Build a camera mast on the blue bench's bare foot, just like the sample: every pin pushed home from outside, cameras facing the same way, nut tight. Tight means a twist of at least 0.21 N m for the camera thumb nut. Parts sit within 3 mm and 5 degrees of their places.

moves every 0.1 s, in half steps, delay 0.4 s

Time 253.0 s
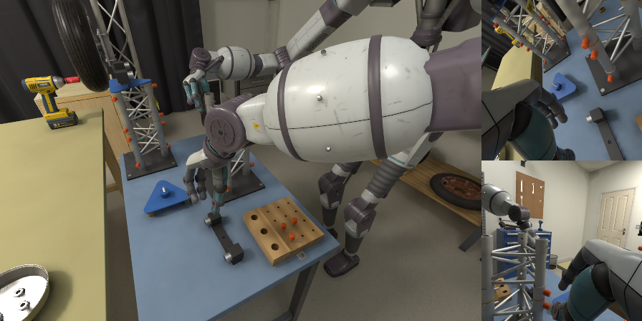C537 R467582447529579446455461420011t522536653i523581655m508554592e557569550 L474604350494597476569487429047t522476653i533409654m509409654e587503292

R516414563532502515500 L420520572512488500500e439536579
R508414562532502515500 L420516572514488500500e442536582
R502414561530502515500 L420514572514488500500e448536585
R499428555526504512500 L431522566516488501500e456542582
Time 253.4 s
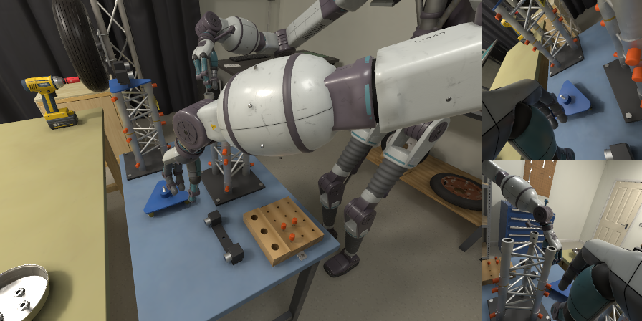C537 R474564461518593467460476412011t522536653i523581655m508554592e557552569 L456611365497598482574490434046t522475653i533409655m509409655e571510307

R498438548521504509500 L444524556518490501500e470540572
R500454536515502506500 L465528531512492502500
R502472525510500504500 L488538512506496503500
R502486512 L498526500502498502500
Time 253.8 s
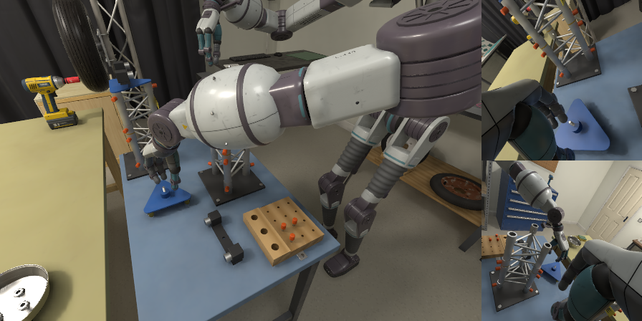C537 R475547476505599490459493409011t522536653i523581655m508554592e555533581 L439614382500600493580495440046t522475653i533409655m509409654e557518325

R500492502
hold
hold
hold
